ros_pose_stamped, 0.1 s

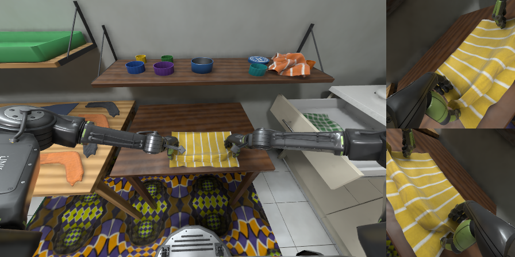R 490 -214 774, -1 0 -100, 93 37 -1, 50, tips 15 14 124, 21 79 125, 4 79 125, -13 80 122, -28 82 109. L 490 85 773, -1 -1 -100, -96 29 1, 50, tips 15 -14 125, 21 -79 126, 4 -79 125, -13 -80 122, -27 -82 110. Base. Head -2 45. Camera 104 -4 1335, 71 -2 -71, -3 -100 0
right_pose: {position: {x: 0.4905, y: -0.2145, z: 0.7738}, orientation: {x: -0.562, y: -0.827, z: 0.002, w: 0.003}}
right_gripper: {position: 0.0504}
right_thumb: {thumb_x: 0.0150, thumb_y: 0.0141, thumb_z: 0.1244}
right_index: {index_x: 0.0206, index_y: 0.0795, index_z: 0.1252}
right_middle: {middle_x: 0.0038, middle_y: 0.0795, middle_z: 0.1253}
right_ring: {ring_x: -0.0127, ring_y: 0.0798, ring_z: 0.1216}
right_little: {little_x: -0.0279, little_y: 0.0815, little_z: 0.1091}
left_pose: {position: {x: 0.4896, y: 0.0845, z: 0.7733}, orientation: {x: 0.595, y: -0.804, z: -0.001, w: 0.008}}
left_gripper: {position: 0.0504}
left_thumb: {thumb_x: 0.0148, thumb_y: -0.0140, thumb_z: 0.1245}
left_index: {index_x: 0.0210, index_y: -0.0793, index_z: 0.1256}
left_middle: {middle_x: 0.0039, middle_y: -0.0794, middle_z: 0.1254}
left_ring: {ring_x: -0.0127, ring_y: -0.0801, ring_z: 0.1218}
left_little: {little_x: -0.0272, little_y: -0.0819, little_z: 0.1096}
base: {forward: 0.0000, left: 0.0000, turn_left: 0.000}
head: {pan: -0.034, tilt: 0.785}

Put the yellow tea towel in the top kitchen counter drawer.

right_pose: {position: {x: 0.4905, y: -0.2147, z: 0.7807}, orientation: {x: -0.562, y: -0.827, z: 0.001, w: 0.002}}
right_gripper: {position: 0.0503}
right_thumb: {thumb_x: 0.0152, thumb_y: 0.0142, thumb_z: 0.1244}
right_index: {index_x: 0.0205, index_y: 0.0791, index_z: 0.1256}
right_middle: {middle_x: 0.0038, middle_y: 0.0796, middle_z: 0.1252}
right_ring: {ring_x: -0.0127, ring_y: 0.0801, ring_z: 0.1222}
right_little: {little_x: -0.0282, little_y: 0.0810, little_z: 0.1094}
left_pose: {position: {x: 0.4895, y: 0.0848, z: 0.7797}, orientation: {x: 0.595, y: -0.804, z: -0.001, w: 0.008}}
left_gripper: {position: 0.0505}
left_thumb: {thumb_x: 0.0149, thumb_y: -0.0133, thumb_z: 0.1242}
left_index: {index_x: 0.0211, index_y: -0.0796, index_z: 0.1254}
left_middle: {middle_x: 0.0039, middle_y: -0.0798, middle_z: 0.1257}
left_ring: {ring_x: -0.0127, ring_y: -0.0793, ring_z: 0.1217}
left_little: {little_x: -0.0272, little_y: -0.0821, little_z: 0.1095}
